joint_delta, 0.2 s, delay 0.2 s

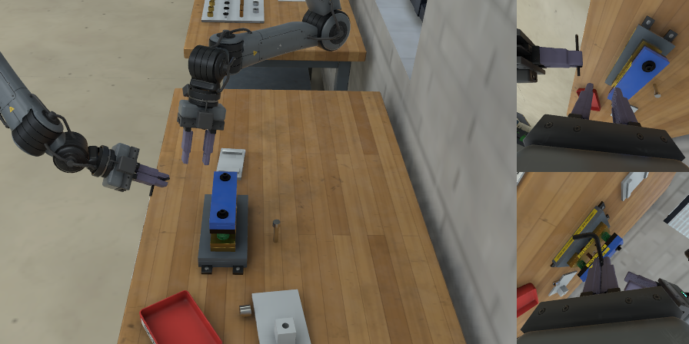R joints 12 45 -59 90 -40 16 49, 274 -87 151, -6 86 -50, -75 29 59, 6. L joints -4 20 -64 116 32 -77 39, 282 -7 212, 32 -19 -93, -6 97 -22, 36. Torso joints 729. Base. Camera 1294 -39 963, -78 13 -62, 15 99 2

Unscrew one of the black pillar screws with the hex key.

R549464541338388705648495 L628415275378651546579500 B500500500
